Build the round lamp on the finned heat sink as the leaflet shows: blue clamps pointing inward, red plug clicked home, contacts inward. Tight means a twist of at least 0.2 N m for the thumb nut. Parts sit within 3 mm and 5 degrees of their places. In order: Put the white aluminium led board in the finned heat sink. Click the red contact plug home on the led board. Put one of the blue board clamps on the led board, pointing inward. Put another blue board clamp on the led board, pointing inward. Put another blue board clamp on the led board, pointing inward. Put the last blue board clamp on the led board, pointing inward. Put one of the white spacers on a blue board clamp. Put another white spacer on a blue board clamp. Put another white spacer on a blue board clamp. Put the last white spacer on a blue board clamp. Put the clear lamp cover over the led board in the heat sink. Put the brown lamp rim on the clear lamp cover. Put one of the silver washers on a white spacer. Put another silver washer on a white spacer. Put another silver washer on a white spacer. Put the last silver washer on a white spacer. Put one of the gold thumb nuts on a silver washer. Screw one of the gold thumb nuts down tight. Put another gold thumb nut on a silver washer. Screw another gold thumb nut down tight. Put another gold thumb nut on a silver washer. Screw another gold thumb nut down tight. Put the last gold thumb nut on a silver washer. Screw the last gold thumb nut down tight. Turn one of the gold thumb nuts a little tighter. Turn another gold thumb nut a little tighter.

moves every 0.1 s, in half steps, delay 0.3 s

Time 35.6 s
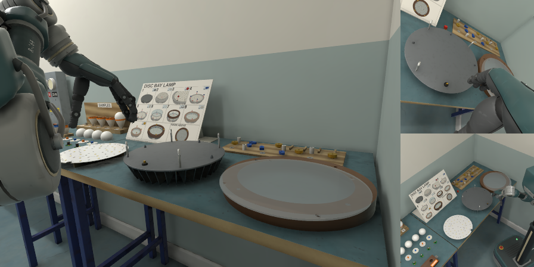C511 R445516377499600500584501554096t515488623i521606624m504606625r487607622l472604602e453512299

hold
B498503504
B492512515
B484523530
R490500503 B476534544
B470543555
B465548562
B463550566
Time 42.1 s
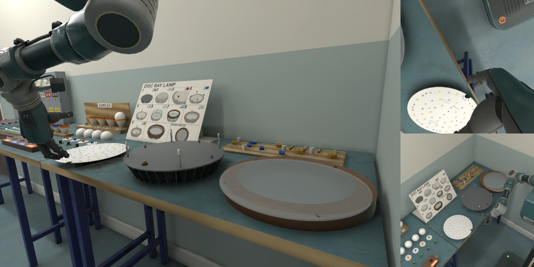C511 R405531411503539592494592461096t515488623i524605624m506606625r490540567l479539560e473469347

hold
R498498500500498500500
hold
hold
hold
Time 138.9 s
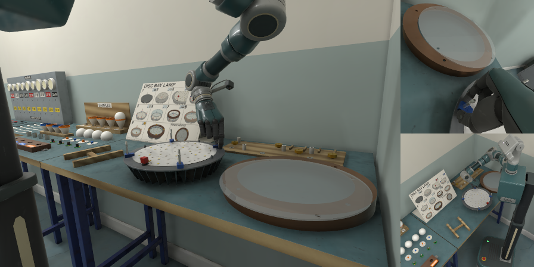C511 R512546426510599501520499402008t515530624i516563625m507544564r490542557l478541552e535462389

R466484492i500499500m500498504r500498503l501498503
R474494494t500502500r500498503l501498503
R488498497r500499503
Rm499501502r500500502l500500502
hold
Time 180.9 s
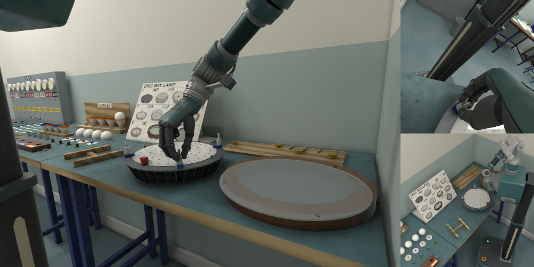C511 R485541386498600500416498446005t515537625i524557625m506555625r490543556l478542551e544443354

hold
hold
hold
hold
hold
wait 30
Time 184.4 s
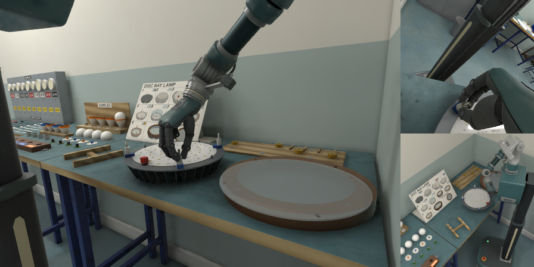C511 R485541386498600500416498446005t515537625i524557625m506555625r490543556l478542551e544443354

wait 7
Ri499497499
Rt500503499i500499499m500499499
Rt500499500i500501500m500501500
Ri500501500
Rt500498500i500502500m500502500
R498498500t500498500i500502500m500503500
R498482498t500495500i500505500m500506500
R498464500t500491500i500510500m500511500r500499502l500499501
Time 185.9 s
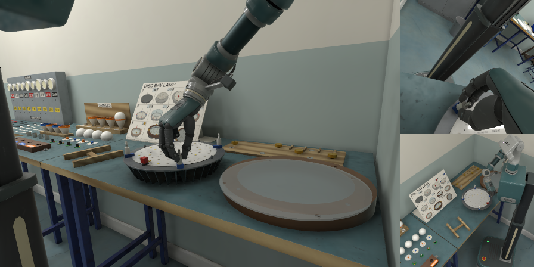C511 R485541386498600500416498446008t515535625i524559625m506556625r490543556l478542551e544443354

R500452504t500486500i500515501m500515500r500498506l501498505
R505448516t500484500i500517501m500517500r500498505l501498504
R523462550t500483500i500517500m500517500r500498504l501499506
R541480585i500510500r500498504l500499504
R551488607l500499504
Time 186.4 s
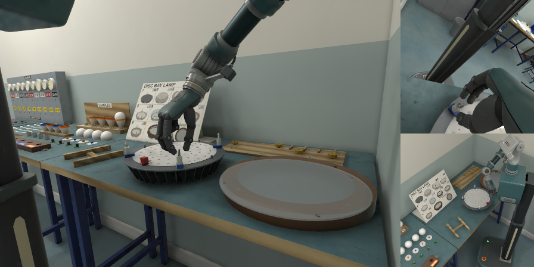C511 R485534387498600500416498446032t515524625i524572626m506570625r490541559l478540553e545438351

R553490614502498496500r500500502l500500502
R553490612507492488500r500500502
R551490609515482479500r500501501e494530564
R549490607526472466500r500501501e494518560
R548492603537462454500r500501501
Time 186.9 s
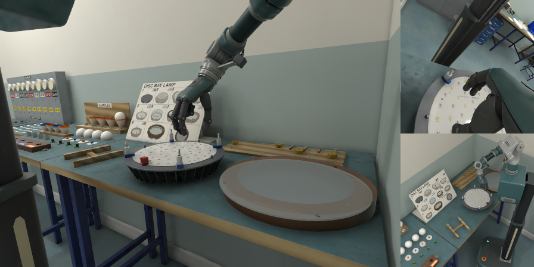C511 R498529412500600501416500445060t514509625i524585626m506584625r490539564l478539559e544447363

R550492599549456451500
R552494601557452452500
R554496600563450454500
R554498600567450460500
R552498591566452468500
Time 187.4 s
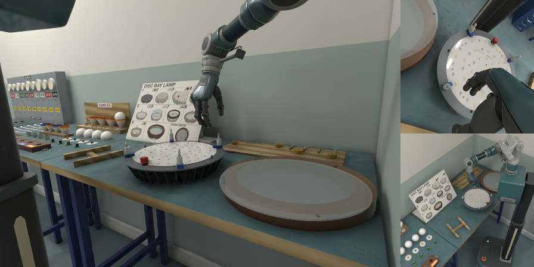C511 R514526445529586543449552431060t514509625i524585626m506584625r490540566l478539559e543450374

R547500579560458476500
R531510550541470485500
R512518525520482493500
R501514508508492499500
hold
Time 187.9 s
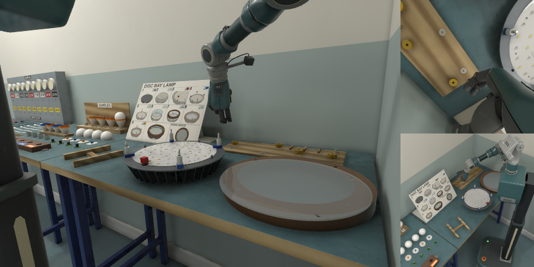C511 R527525469522545586488589456060t514509625i524585626m506584625r490540566l478539559e543451370

R496500496
R496500496
hold
B496502494
B489506483
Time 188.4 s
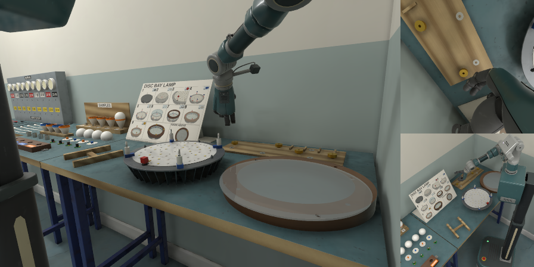C511 R528527471518540590492592461060t514509625i524585626m506584625r490540566l478539559e543452369

B482510469
R495494492502500498500 B475514457
B469517447
B463521439
B460524432
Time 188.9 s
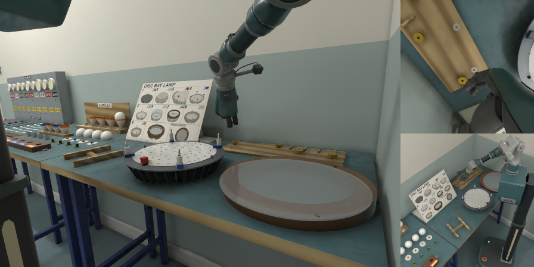C511 R531528459524540589489592462060t514509625i524585626m506584625r490540566l478539559e539451353

B457526427
B456526423
B455527422
B456527423
B458526427
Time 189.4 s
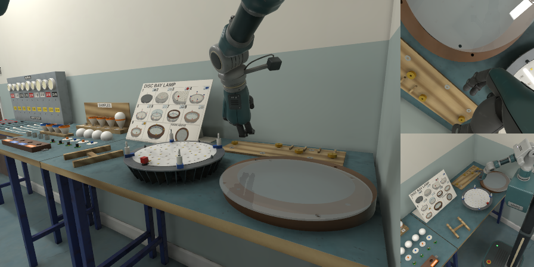C511 R535527411545539580481592466060t514509625i524585626m506584625r490540566l478539559e516452304

B461523432
B464521438
B469518447
B475514457
B482510469
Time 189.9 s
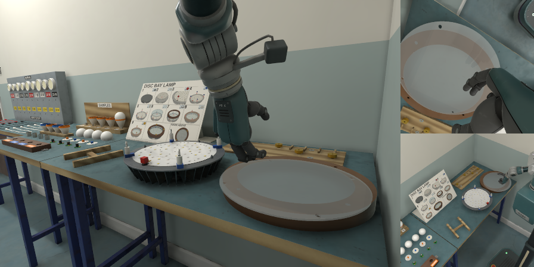C511 R526527358565539565472592472060t514509625i524585626m506584625r490540566l478539559e480452262

B489506481
hold
hold
R502504502 B500500500
R502522494
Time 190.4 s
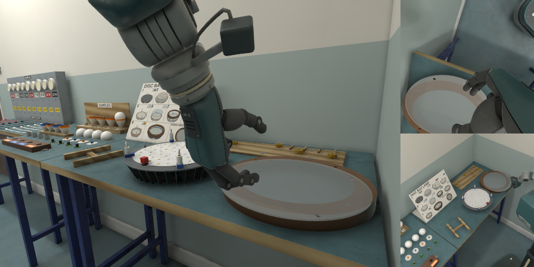C511 R517527335573539556469592476060t514509625i524585626m506584625r490540566l478539559e463452249

R501544486
R505564480500502500500
R511572481498504500500
R511564485
R507546488
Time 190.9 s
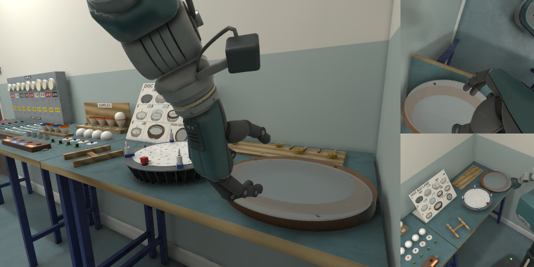C511 R519534334573539556469592476060t514509625i524585626m506584625r490540566l478539559e463455250

R501524492
hold
hold
hold
hold
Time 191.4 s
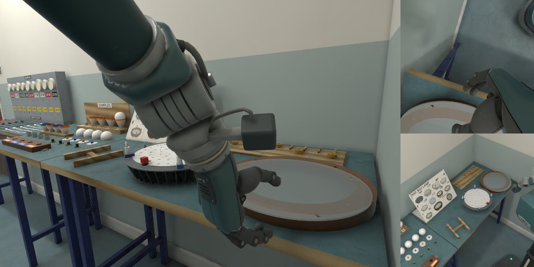C511 R522547330574540555468592476060t514509625i524585626m506584625r490540566l478539559e463459253

hold
R487498513
R478498527502502500500
R474500530
R479500523
R487500513
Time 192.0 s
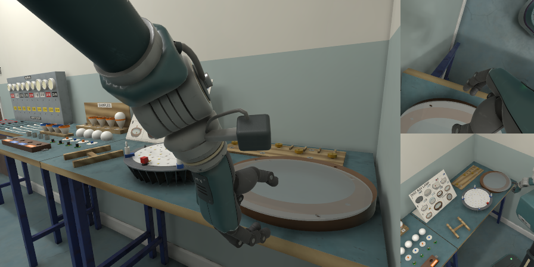C511 R519547333574540555468592477060t514509625i524585626m506584625r490540566l478539559e463460253

hold
hold
hold
R507502512502500498500
R518504527504498498500
R522502531502498498500
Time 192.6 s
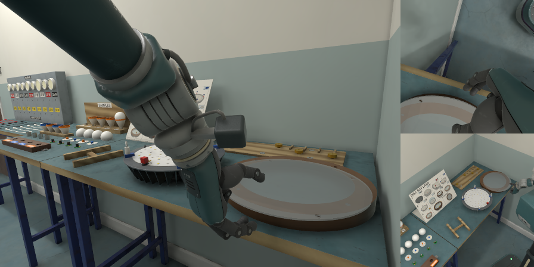C511 R517547336574540554468592477060t514509625i524585626m506584625r490540566l478539559e463462255

R518500527
R513498521500500498500
R507494514502500494500
R502492506506500492500
R494492500507500490500
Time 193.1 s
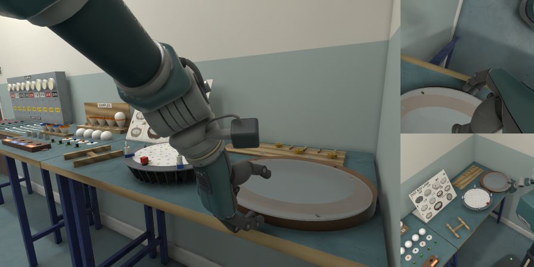C511 R522548343574538556469593478060t514509625i524585626m506584625r490540566l478539559e465465261

R494492498507500488500
R494492498509500489500
R494492498509500491500m501499500
R492492498506500492500i499499500m501498500
R494494500i499498499
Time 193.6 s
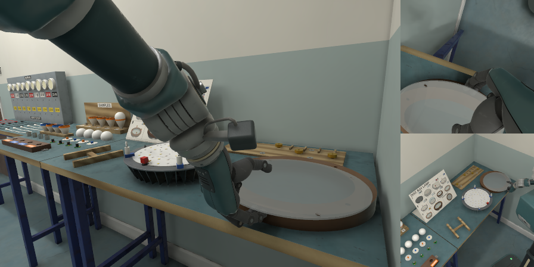C511 R523547344577529557477596483061t514509625i524585626m506586625r490540566l478539559e463467258

hold
hold
Ri500499500m500498500
R496498500500500498500t501502500m500499500
Rt501504500
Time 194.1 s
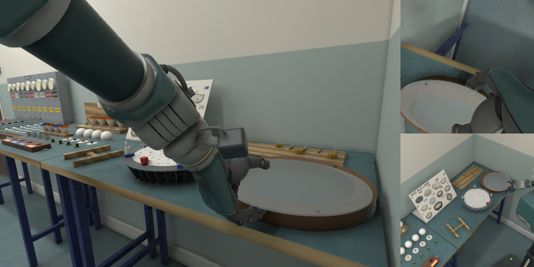C511 R522545343578523558481597487060t514509625i523584625m507585625r490540566l478539559e462467257

Rm499500500
Rt500504500
Rt500504500
Rt500504500
Rt500504500
Rt500504500
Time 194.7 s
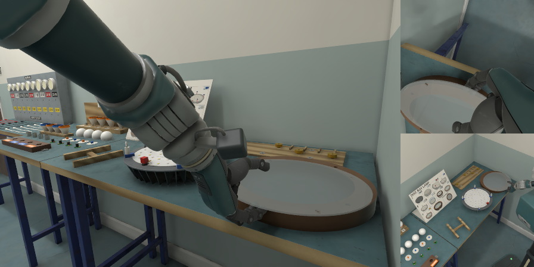C511 R522545343578523558481597487055t515514625i523584625m506585626r490540566l478539559e462467257

hold
Rt500504500
hold
Rt500504500
Rt500504500
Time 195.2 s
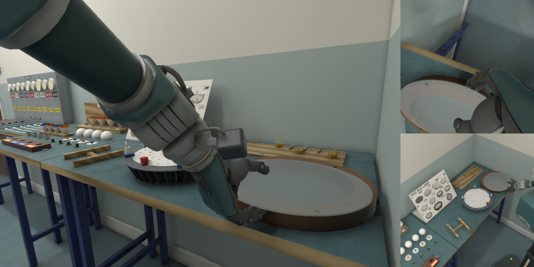C511 R522545343578523558481597487051t515519625i523584625m506585626r490540566l478539559e462467257

hold
Rt499504500
Rt499504500
Rt500504500
Rt500504500
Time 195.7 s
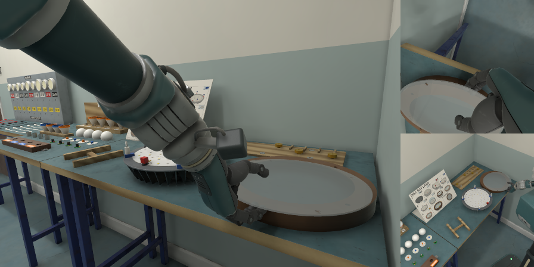C511 R522545343578523558481597487046t516524625i523584625m506585626r490540566l478539559e462467257

Rt500504500
Rt500504500
Rt500504500
Rt500504500
Rt500504500
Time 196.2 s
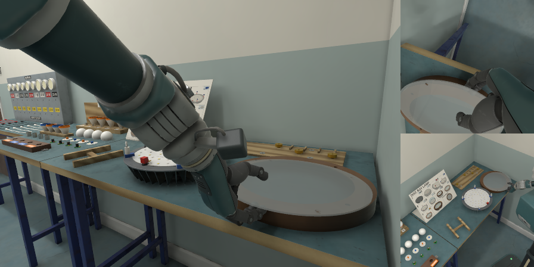C511 R522545343578523558481597487040t515530625i523584625m506585626r490540566l478539559e462467257

Rt500504500
Rt500504500
Rt500504500
Rt500504500
Rt500504500
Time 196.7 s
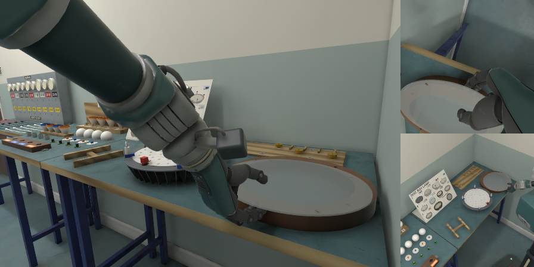C511 R522545343578523558481597487034t515536625i523584625m506585626r490540566l478539559e462467257

Rt500504499
Rt501511496i500494500m500495499r500500499
Rt502523489i499487499m500487497r500500497l501500498
Rt504533480i499480497m500481495
Rt504528482i499482497m500483496r500500497l501500497
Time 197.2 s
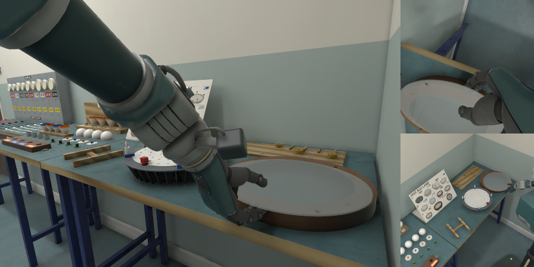C511 R522545343578523558481597487028t515542624i523584625m506585626r490540566l478539559e462467257

Rt503518489i499486497m500487497r500500497
Ri499486497l500500498
Rt502518491i499484497m499485496r500500497l500500498
Rt503519489l500501498
Rt503520488i499483496m499484495r500500497l500501498
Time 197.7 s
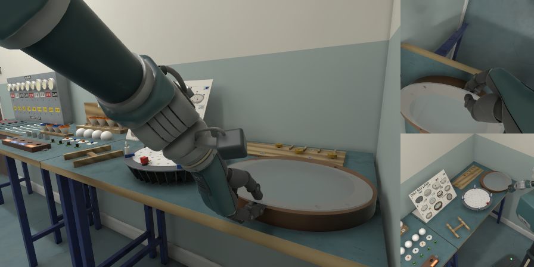C511 R522545343578523558481597487000t517562616i523573624m506574624r490540562l479539556e462467257

Rt503521487i498482495m500483494l500501498
hold
Rt503521486i498481495r499501498l500501498
hold
hold
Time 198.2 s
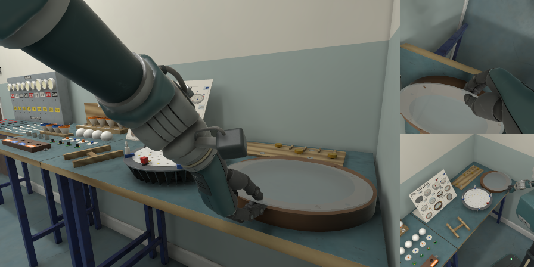C511 R522545343578523558481597487000t517563618i523574625m506575625r491540558l479541553e462467257

R496496500504500494500m499482493r500502499
R496492500509500487500
R492488498513500481500
R492484498515500479500
R492484498517500477500
R494484500517500477500t504523484
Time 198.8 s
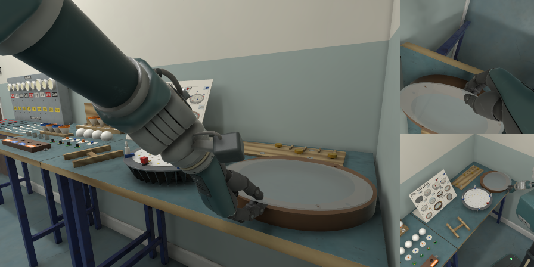C511 R522544343579516559487599491000t517563618i523574625m506575625r490543556l478541551e459470255

R492486498515500477500
R494484498515500477500
R494484500517500477500t504525482i499481495m500483494
R494484500517500477500
R492484499515500477500t504527480i499482495
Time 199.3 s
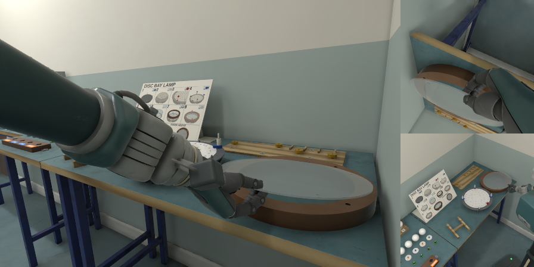C511 R520540343580492560507600505000t517561620i523574625m506575624r490543556l478541551e450478251

R488478501515500479500
R477460515511500483500t505530479
R462444528509500489500
R447444543504498492500
R433456552502496496500
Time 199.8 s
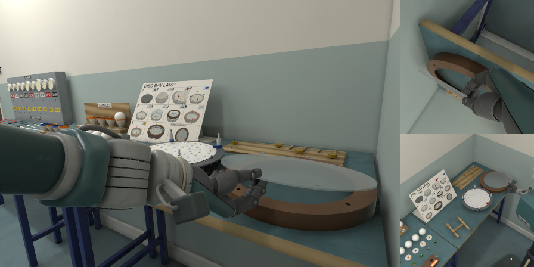C511 R519534342576469557524595519001t516558620i523573625m506575624r490543556l478541551e441486250

R422472561502492498500
R418488565502490498500
R414496569502488496500
R414498569502488496500
R414498567502488496500t505531478i498483496
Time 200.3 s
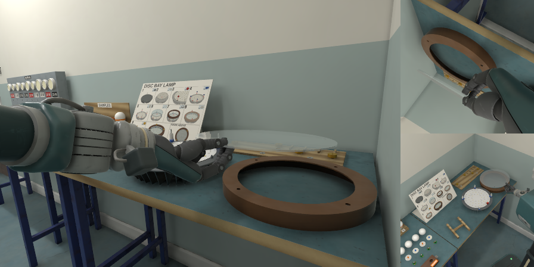C511 R502524355573466559526594522000t517559620i523573625m506575624r490543556l478541551e440488252

R414498567504488496500
R414498567504488498500
R416498567502488498500
R420498565502488498500
R424500559502488498500
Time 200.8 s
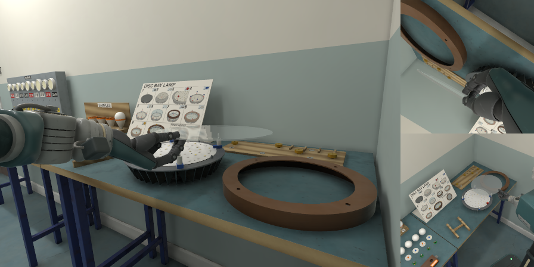C511 R479524373566464566525593526001t517559620i523574625m506575624r490543556l478541551e434498261

R439500546502492498500t506531477m499484495
R456498533502494498500
R477498517
R492498505
hold
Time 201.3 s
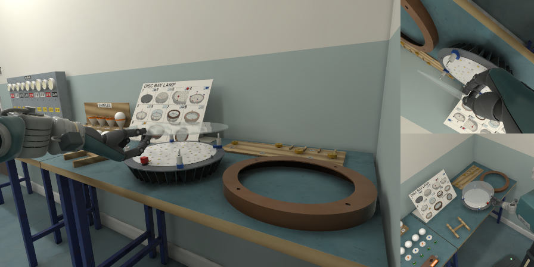C511 R460524388560464572522593528001t517559620i523574625m506575624r490543556l478541551e428505270

hold
Rt506532476m500484495
hold
R498498500498500502500
R500500500494500506500
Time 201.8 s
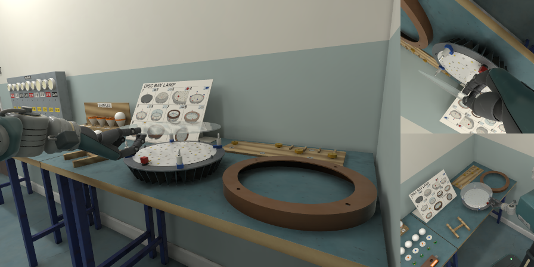C511 R458524390559464573522593528000t517559620i522574625m506575624r490543556l478541551e428505271

R502500502492500507500
R502500502492500507500
R500500502492500507500
R500500504491500509500
R502502502487500511500t506532475
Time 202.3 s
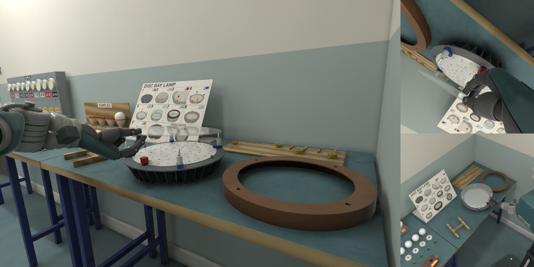C511 R459524390560472575517596522000t517559620i523574625m506575624r490543556l478541551e431504271

R504502502483500513500
R504502504481500515500
R504504504481500517500
R504504504481500517500
R504504504481500517500
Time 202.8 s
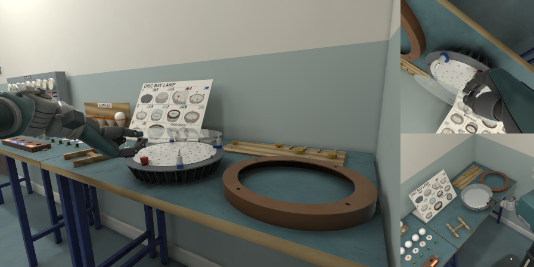C511 R460526390562489577507599509000t517561619i523575625m506575624r490543556l478541551e437502274

R504504504481498517500
R504504504483498515500
R502502502485500511500t505528478i499481496m500483495
R500502502490500507500
R500500502496500504500
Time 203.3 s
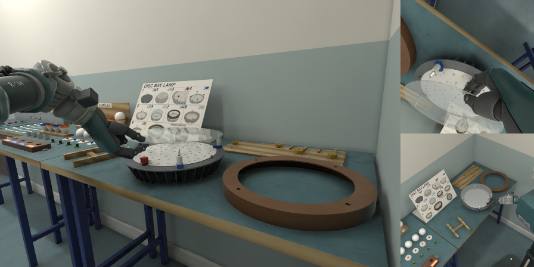C511 R462528391561513578491599490000t517564618i523575625m506575624r490543556l478541551e444499280

hold
hold
R496498500500500500500
hold
Rt505526480i498480495m499482494
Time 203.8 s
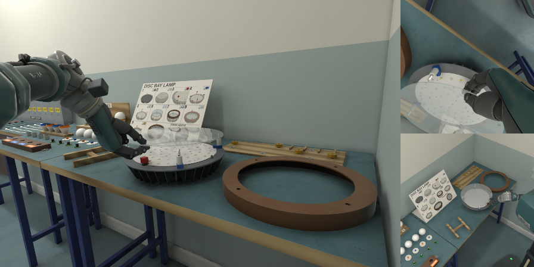C511 R462529392560522577486598484000t517565617i523575626m507576625r490543556l478541551e446499282

hold
R498500500500502500500
R498500500500504500500
R496498500502504500500
R494498498502504500500
R494498498500504500500
R494498498500504498500
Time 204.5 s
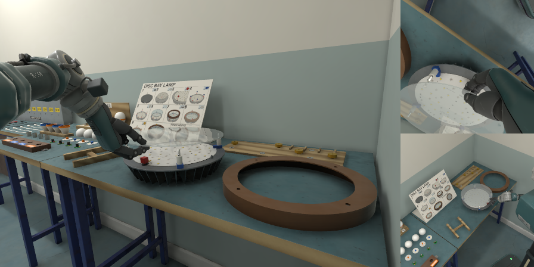C511 R462529391562523576485597483000t517565618i523575626m506576625r490543556l478541551e445499283

R496498498
R496500496
hold
hold
R496498500
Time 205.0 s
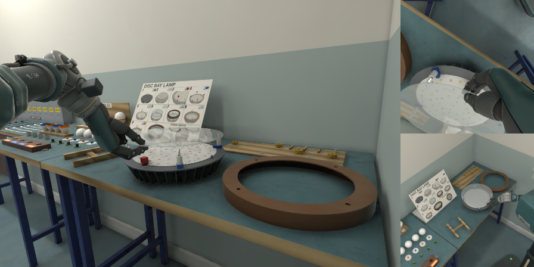C511 R462529391564522574485597484000t517565618i523575626m506576625r490543556l478541551e445500283

hold
hold
hold
R498506500
R498512502502500500500
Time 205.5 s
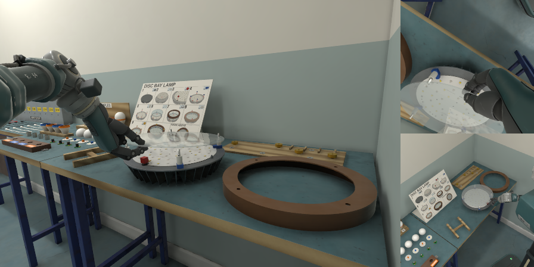C511 R462530390564522574485597483000t517564618i523575626m506576625r490543556l478541551e445500283

R496516502
R496514500
R496508500
R498502500
hold
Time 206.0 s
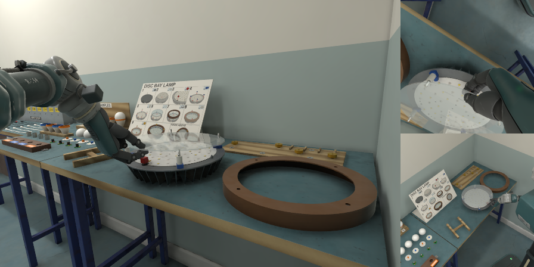C511 R462533390564522574485598484000t517565618i523575626m506576625r490543556l478541551e444500282

hold
R498500500500500500500t503520486i499485497m499486496
Rt501507496i500495499m500495499
R496502500t500499500i500501500m500501500
R496506498t500499500i500501500
R492508494t500498500i500501500m500501500
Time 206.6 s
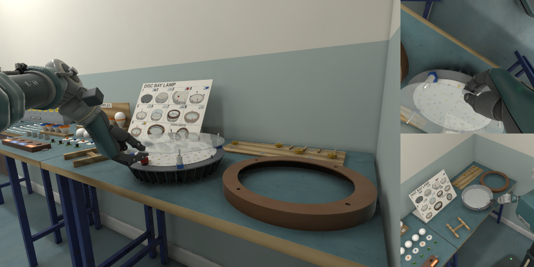C511 R462533390564523574485597484000t517564618i523575626m506576625r490543556l478541551e444500282

R491506487t500497500i500502500m500502500
R484504475t500489501i500505500m500505500r500499501l500499501
R478498467t499477504i500511500m500512500r500497503l500499504
R482476473t498465505i500514499m500515499r500498506l500499503
R493454484498504502500t498467505i500507500m500509500r500499504l501499506
